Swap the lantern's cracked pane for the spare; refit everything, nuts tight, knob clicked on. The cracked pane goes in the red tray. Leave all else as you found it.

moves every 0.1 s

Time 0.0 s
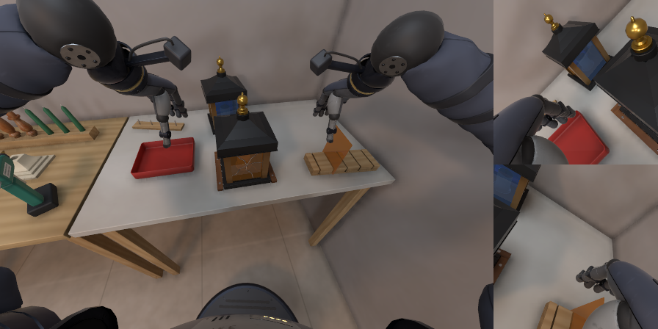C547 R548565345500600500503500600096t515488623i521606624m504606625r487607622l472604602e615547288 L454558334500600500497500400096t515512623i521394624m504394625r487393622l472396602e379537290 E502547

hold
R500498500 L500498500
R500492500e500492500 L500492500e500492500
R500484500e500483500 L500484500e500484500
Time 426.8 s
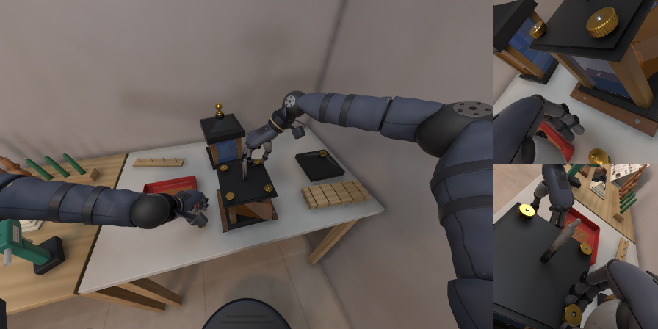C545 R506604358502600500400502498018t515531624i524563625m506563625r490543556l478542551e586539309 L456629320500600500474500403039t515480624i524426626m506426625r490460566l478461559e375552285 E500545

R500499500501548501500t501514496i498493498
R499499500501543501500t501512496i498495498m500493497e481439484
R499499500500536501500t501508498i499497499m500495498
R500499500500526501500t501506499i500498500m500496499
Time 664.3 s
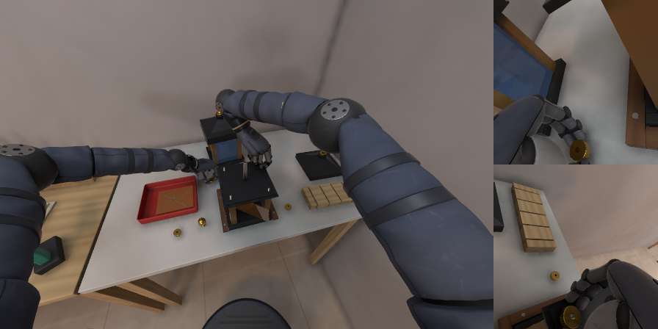C545 R506604357500600500582500442028t515525624i524569625m506568625r490540566l479539559e536541315 L457645371500600502437502422018t515469624i524436625m506435625r490457556l478458551e393557302 E500545

Rt500504500i500495500m500495500 Lt500502500i500498500m500498500
Rt500502500i499500500m500499500 Lt500503500i500497500m500497500
Rt501516495i499494498m500493497r500500498l500500499 Lt500504500i500496500m500497500
Rt504533487i498485495m500486493r500500497l500500497 Lt500508500i500494500m500496500r500501502l500501502
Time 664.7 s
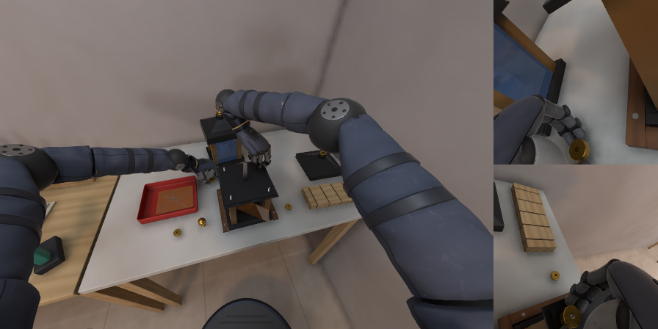C545 R506604357500600500582500442021t515528624i523564625m506563625r490540566l479539559e536541315 L457645371500600502437502422023t515471624i524433625m506432625r490457556l478458551e393557302 E500545

Rt506545475i497478491m499479488l501500497 Lt500509501i500496501r500502506l500501503
Rm499480489r500500497 Lt500509501r500501505l501503504
Rt505543477i497479491m499480490r500500497l501501498 Lt500508501r500501503l501501505
Rt504540479i497480492m500482491l500500498 Lr500500502
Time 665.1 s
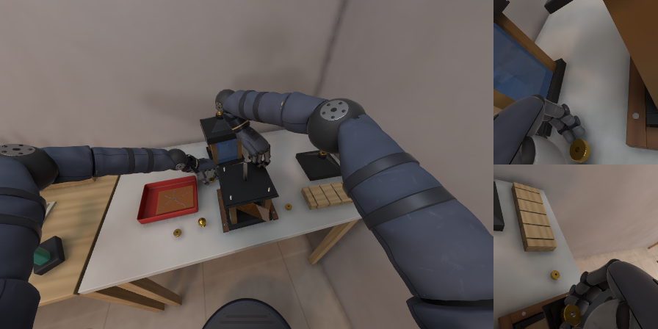C545 R506604357500600500582500443016t516531624i524562624m505561624r490540562l479539556e536541314 L457645371500600502437502422034t515477624i524429626m506429625r490459561l479461556e393557302 E500545

Rt503537482i497482493m500484493r500500497l500500498 Lt500506501r500500502l500500503
Rt502531487i496486495m502489496l500500498 Lr500500502
Rt501524491i497489497m502492497r500501497l500501498 Lt500504500r500500502l500500502
Rt500518494i497492498m501494498r500501497l500501498 Lr500500502
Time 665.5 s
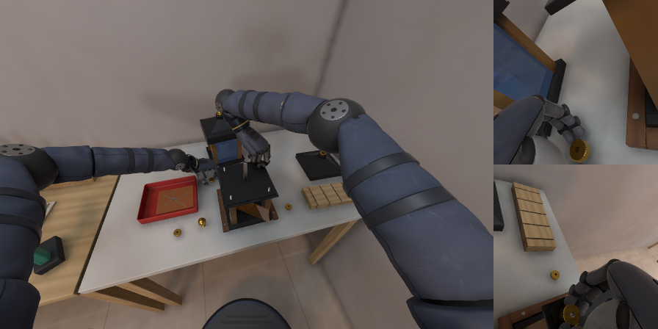C545 R506604357500600500582500442016t516530624i524563625m505561624r490540559l479540553e536541315 L457645371500600502437502422036t515480625i524429626m506429625r490459564l478461559e393557302 E500545

Rt499513496i498494498m501497498l500501498 Lt500502500
Rt499509498i499496499m501498500r500501498 Lt500501500r500501501
Rl500501499 Lr500501501
Rt499514496i499494498m500496499r499502499 Lt500500501
Rt500521493i499491497m500493497 Lt500499501
hold
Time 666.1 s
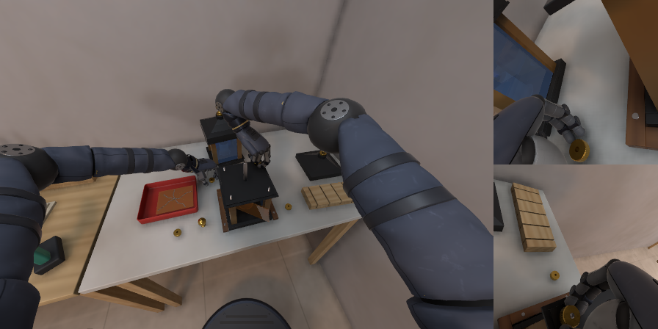C545 R506604357500600500582500442018t516529624i524562625m506561625r490543556l478541551e536541315 L457645371500600502437502422036t515480625i524429626m506429625r490460566l478461560e393557303 E500545

Rt501525491i499489496m500491496
R501501500500485500500e509501502 Lt501498500
R502501500500463500500e523503505
R502500500500450500500t500525491e531498504
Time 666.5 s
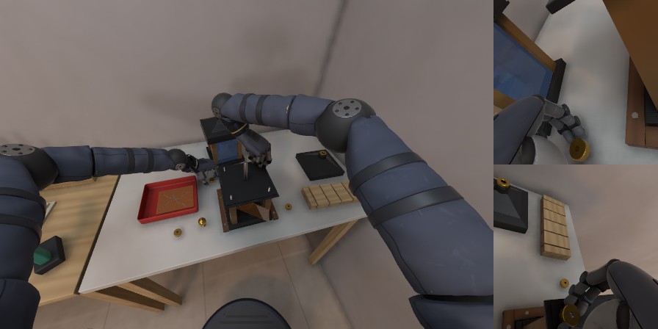C545 R507604357500600500593500464017t518529624i524563625m506560624r490543556l478541551e541542316 L457645371500600502437502422035t515479625i524429626m506429625r490460566l478461560e393557303 E500545

R501500501501447500500t498525491i497488496m500492497e529483500 Lt500498499
R501500501500447500500
R501500501500447500500e532478496
R501500500500447500500t499523492i498490497m500492497
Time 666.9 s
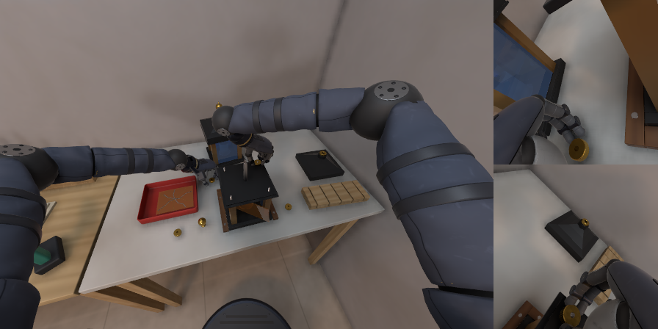C545 R507604358500600500587500549017t516530624i523563625m506561625r490543556l478541551e553535315 L457645371500600502437501422035t515478624i524429626m506429625r490460566l478461560e393557303 E500545

R501500500500447500500t499522493m500492497 Lt501498500
R501501500500448500500t499521493i499490497
R501501500500448500500t499519494i499490497m500493497
R500501500499447500500t499518494i499491497
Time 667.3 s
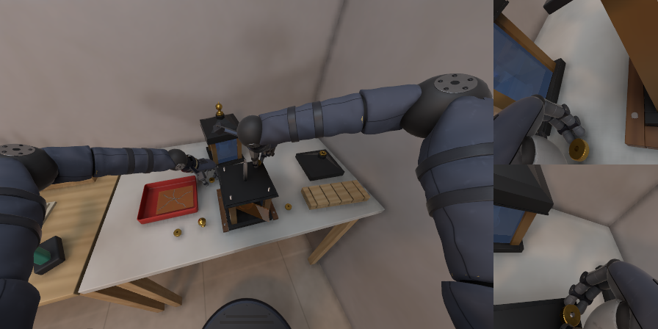C545 R506604358501600500528499596017t515530624i524563625m506562625r490543556l478541551e571531312 L457645371500600502437501422035t515478624i524429626m506429625r490460566l478461560e393557303 E500545

R500501500499447501500t499517495e546503486
R501501500500449501500t500516495 Lt501497500
R501501499500451501500t501518495
R500501500500455501500e525507490
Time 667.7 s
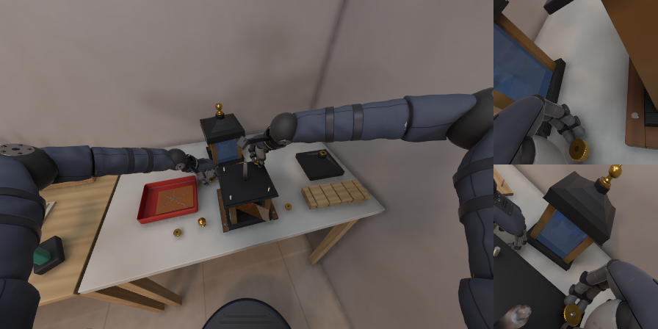C545 R507604357501600501456500590017t514531624i524563625m506563625r490543556l478541551e588533306 L457645371500600502437501422034t515478624i524429626m506429625r490460566l478461560e393556302 E500545

R500500500499461501500t501518494i498489497m500490496
R500500500499465501500
R500501500499466501500t502516495i498490497 Lt500498500
R500501500499466501500t502515495i498491497m500492497e504519502
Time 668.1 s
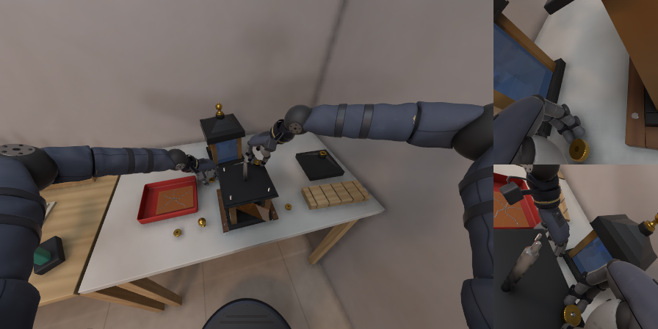C545 R507604357500600500417500555017t514531624i524563625m506563625r490543556l478541551e594538305 L457645371500600502437501422034t515477624i524429626m506429625r490460566l478461560e393557302 E500545

R500501500500466500500t502514496i498492498
R500501500500464500500t502513497m500493498
R500501500499459500500i498493498
R500501500499455500500t502513497e477523513
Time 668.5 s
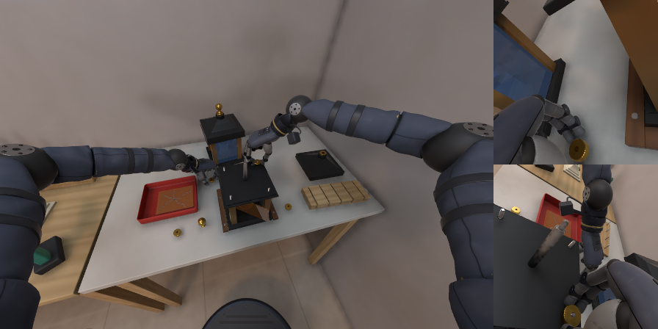C545 R506604358500600500401500511018t514530625i524563625m506563625r490543556l478541551e591549308 L457645371500600502437501422033t515477625i524429626m506429625r490460566l478461560e393557303 E500545

R500501499500451500500t502511497i498494498m500495498
R500501499500448499500t502508498i499495499m500496499
R500501499500447499500t502506498i499496499m500497499e446507518
R500501500500447499500t502506498i500497499r500500501l501500501
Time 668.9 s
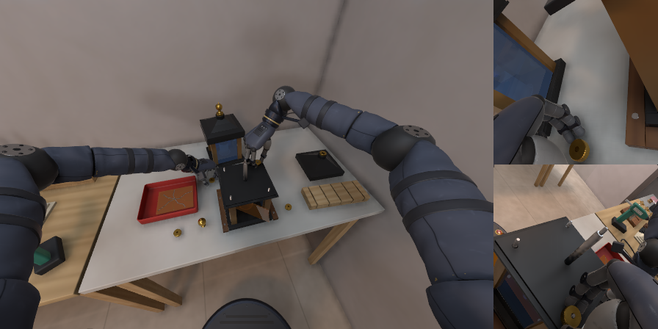C545 R506604357499600500425500433019t514529625i523563625m506563625r490543556l478541551e574555315 L457645370500600502437501422034t515477625i524429626m506429625r490460566l478461560e393557302 E500545

R500501500500447499500t502506498r500499502l501499502
R501501500500449499500t502509498i499496499m500496499e437495505 Le500500500
R501501500500457499500t502516496i499494498m500494498l500500501 Lt499499499
R501501500501467498500t503524492i498490497m500491496e461491498
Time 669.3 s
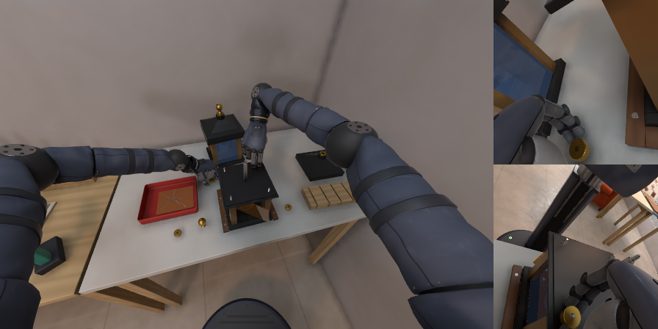C545 R506605357499600499484499401018t516528624i523562625m506561625r490542558l478541553e550554317 L457645371500600502437501422033t515477624i524429626m506429625r490460566l478461560e393557303 E500545

R501501500501472498500t502525492m500491496r500501499l500501499e468483495
R501500500501475499500t501518495i499493498m500494498e472479495
R501500500501485499500t500505499i500499500m500499500r500500499l500499500
R501500500t500499500i500501500m500501500r500499501l500499501 Lt500499500
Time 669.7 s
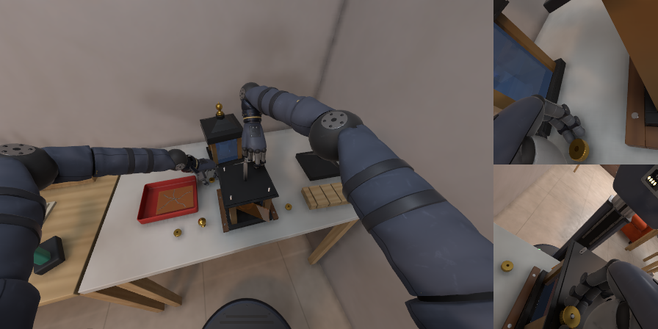C545 R506604357499600500512500401019t516527625i523562625m506561625r490542557l478541552e539547316 L457645371500600502437502422033t515477624i524429626m506429625r490460566l478461560e393556303 E500545

Rt500498500i500503500m500503500 Li499500500
R501500501t500497500i500504500m500504500
Rt500497499i500505500m500506500 Lt500500501
Ri500504500m500506500r500499503l501499502
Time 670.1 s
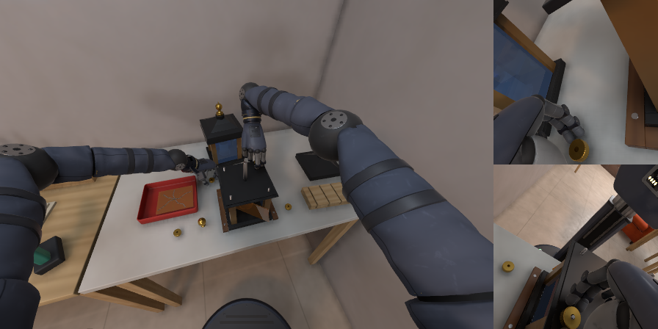C545 R506604357500600500512500401028t516524624i523567625m506566625r490542558l478540553e539547316 L457645371500600502437502422033t515477624i523429626m506429625r490460566l478461560e393557303 E500545

Rt499499500i500503500r500498503l501498503
R501500501500505500500t499500500i500502500r500498504l501498503
R500500501500523500500r500499503l501499503e522504502
R500500501500542500500 Lt500501500
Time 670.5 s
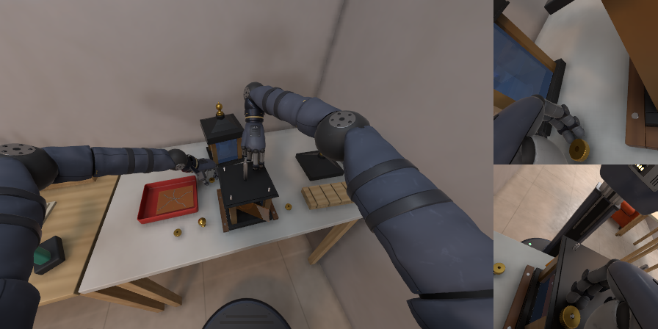C545 R506604357500600501490501401031t515523624i523569625m506569625r490539563l479538557e542548317 L457645371501600502437502422033t515477625i523429626m506429625r490460566l478461560e393556303 E500545

R502500501500552500500r500500502
R502500500500554500500r500500502l500500501
R501499499500553501500l500500501 Lt500501500
R499499499500553501500
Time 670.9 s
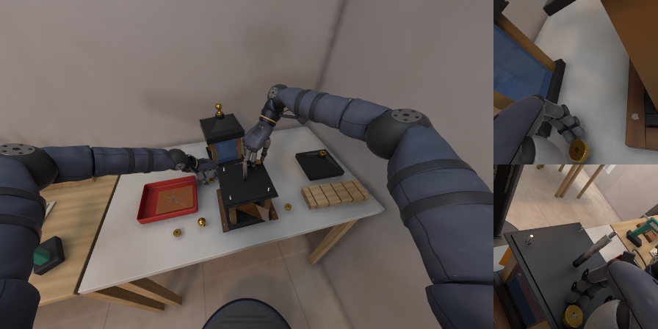C545 R506604357501600500423501436031t515523624i523569625m506569625r490539565l479538558e567547316 L457645371500600502437502422034t515477624i523429626m506429625r490460566l478461560e393556303 E500545

R499499500500554501500r500501501l500501501
R500499500500554501500
R501500500501552501500e538473480
R500499500501550502500
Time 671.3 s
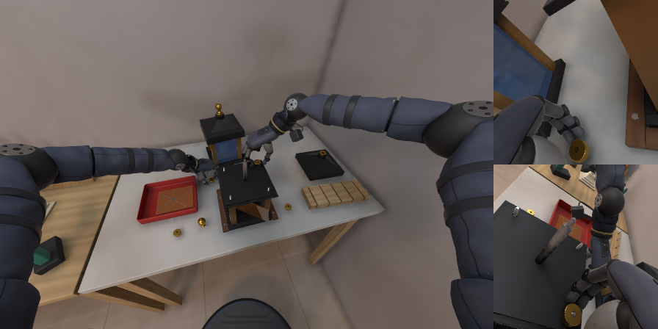C545 R506604358501600500400501507031t515523624i523569625m506569625r490540566l479539559e586540309 L457645371500600502437501422034t515478624i523429626m506429625r490460566l478461560e393557302 E500545

R499499499501546502500e508456484 Lt501501500
R499500499500541501500
R499500499500536500500e468439487
R499500500500528500500
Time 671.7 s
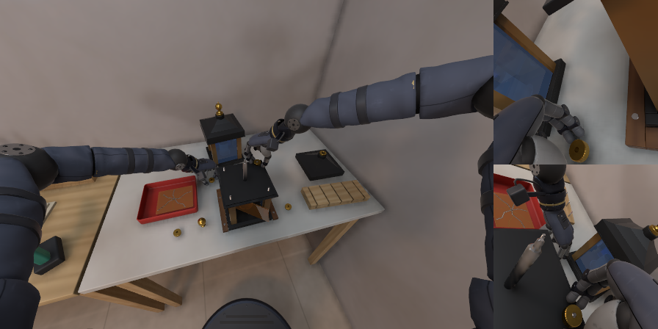C545 R506604357500600500417500556031t515523624i523569625m506569625r490540566l479539559e583519303 L457645371500600502437501422034t515478624i523429626m506429625r490460566l478461560e393556303 E500545

R500499500500521500500
R501500500500518500500e468471491
R502500500500517500500e480484495
R501500500500517500500e487491497 Lt500502501
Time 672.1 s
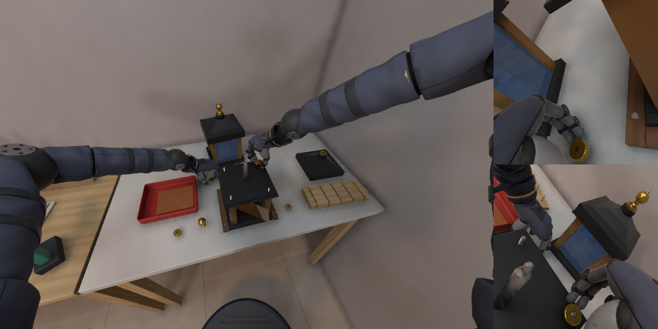C545 R507604357500600500439500579031t515523624i523569625m506569625r490540566l479539559e570506299 L457645371500600502437502422033t515477624i523429626m506429625r490460566l478461560e393557303 E500545

R500500500500520500500e492496499
R499500500500528500500e501507505
R499500501500535500500e507517511
R500500501500541500500e505525516 Lt501502500
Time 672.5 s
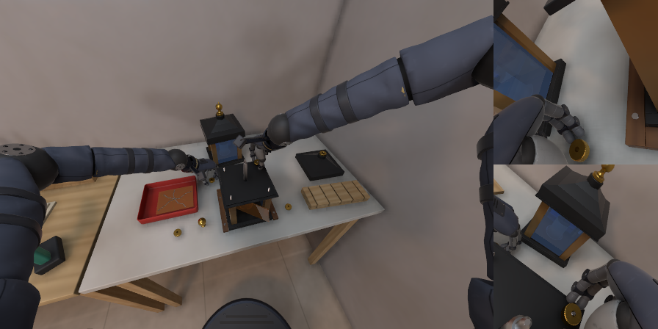C545 R507604357500600500478500597031t515523624i523569625m506569625r490540566l479539559e570508301 L457645371500600502437502422033t515477625i523429626m506429625r490460566l478461560e393557303 E500545

R500500501500547500500e495529519
R499500501500551500500e485533522 Lt501502500
R498500500500553500500e481539523
R499501500500554500500e472535520
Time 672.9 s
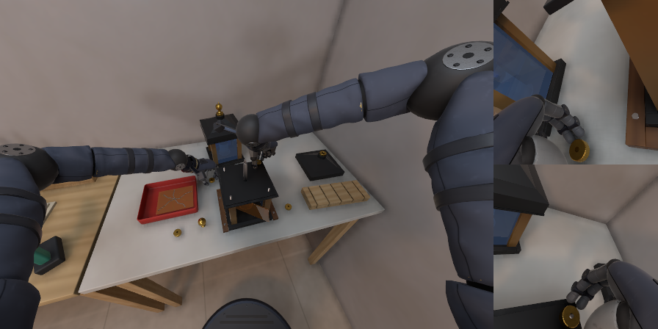C545 R506603358499600501550500587031t515523624i523569625m506569625r490540566l479539559e566522310 L457645371500600502437502422034t515478624i523429626m506429625r490460566l478461560e393556303 E500545

R500502499499553500500
R500501499499553500500
R499501499499553500500e461517506
R499501500499553500500
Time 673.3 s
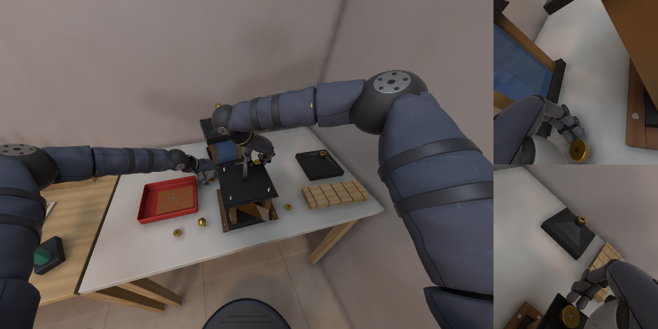C545 R507604358499600501597500526031t515523624i523569625m506569625r490540566l479539559e551531314 L457645371500600502437502422034t515478624i523429626m506429625r490460566l478461560e393557303 E500545

R499500500499552500500e474535507
R500501500499552500500t500504500i500497500m500496500
R501502500499553500500e474519500
R500501500500543499500t500504500i500497500m500496500e475503496
